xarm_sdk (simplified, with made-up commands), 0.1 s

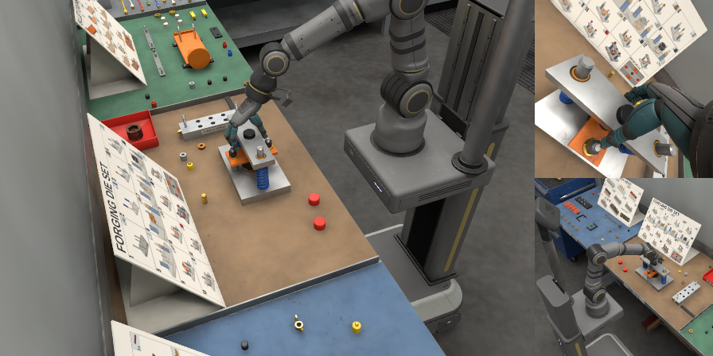R 479 -32 109, -11 0 -99, 99 2 -11, 64, tips 13 -3 105, 20 75 105, 5 73 106. Base. Camera 692 847 825, -20 -70 -69, -94 33 -5
arm.set_servo_cartesian([479.1, -31.5, 108.7, -173.4, -0.4, 91.2])
arm.set_gripper_position(674)
arm.move_thumb(12.6, -2.6, 105.3)
arm.move_index(20.0, 74.7, 105.4)
arm.move_middle(5.2, 73.1, 105.5)
base.move(0.0, 0.0, 0.0)

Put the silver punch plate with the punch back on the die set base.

arm.set_servo_cartesian([477.7, -28.5, 154.3, -173.4, -0.3, 91.3])
arm.set_gripper_position(624)
arm.move_thumb(12.7, 0.4, 105.3)
arm.move_index(20.0, 71.0, 105.4)
arm.move_middle(5.2, 66.2, 104.5)
base.move(0.0, 0.1, 0.0)
